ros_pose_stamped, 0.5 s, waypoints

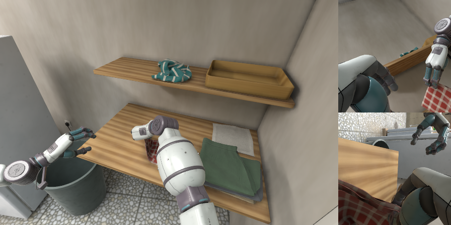R 811 -70 927, 74 27 -62, -42 90 -12, 1, tips 23 49 152, 30 70 154, 6 71 154. L 636 132 946, 81 -33 -49, -46 18 -87, 49, tips 21 -23 153, 30 -93 154, 6 -93 154. Base. Camera 246 -393 1504, 78 26 -57, 33 -94 2
right_pose: {position: {x: 0.8111, y: -0.0698, z: 0.9268}, orientation: {x: -0.223, y: 0.871, z: 0.040, w: 0.436}}
right_gripper: {position: 0.0010}
right_thumb: {thumb_x: 0.0230, thumb_y: 0.0491, thumb_z: 0.1517}
right_index: {index_x: 0.0297, index_y: 0.0704, index_z: 0.1538}
right_middle: {middle_x: 0.0061, middle_y: 0.0707, middle_z: 0.1539}
left_pose: {position: {x: 0.6355, y: 0.1321, z: 0.9465}, orientation: {x: -0.483, y: 0.716, z: -0.418, w: 0.281}}
left_gripper: {position: 0.0495}
left_thumb: {thumb_x: 0.0210, thumb_y: -0.0231, thumb_z: 0.1535}
left_index: {index_x: 0.0301, index_y: -0.0926, index_z: 0.1545}
left_middle: {middle_x: 0.0059, middle_y: -0.0932, middle_z: 0.1542}
base: {forward: 0.0000, left: 0.0000, turn_left: 0.000}

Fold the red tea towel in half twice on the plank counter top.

right_pose: {position: {x: 0.7938, y: -0.0402, z: 0.8937}, orientation: {x: -0.243, y: 0.864, z: 0.020, w: 0.441}}
right_gripper: {position: 0.0000}
right_thumb: {thumb_x: 0.0225, thumb_y: 0.0584, thumb_z: 0.1485}
right_index: {index_x: 0.0295, index_y: 0.0630, index_z: 0.1510}
right_middle: {middle_x: 0.0064, middle_y: 0.0677, middle_z: 0.1531}
left_pose: {position: {x: 0.6356, y: 0.1322, z: 0.9464}, orientation: {x: -0.483, y: 0.716, z: -0.418, w: 0.281}}
left_index: {index_x: 0.0300, index_y: -0.0927, index_z: 0.1544}
left_middle: {middle_x: 0.0059, middle_y: -0.0933, middle_z: 0.1541}
base: {forward: -0.0001, left: 0.0000, turn_left: 0.000}
